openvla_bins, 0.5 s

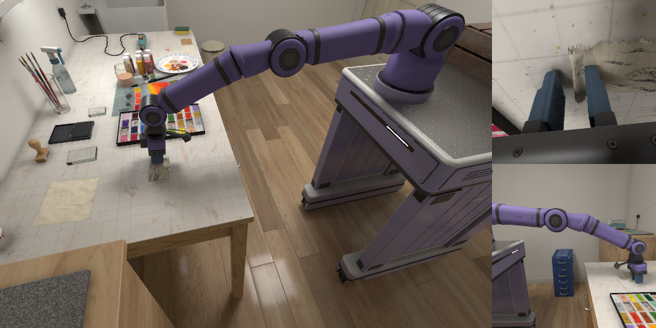R -310 -25 881, -18 72 68, 32 69 -65, 24. Camera 1404, 3 -70 -72

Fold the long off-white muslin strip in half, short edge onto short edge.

162 100 78 132 141 116 229
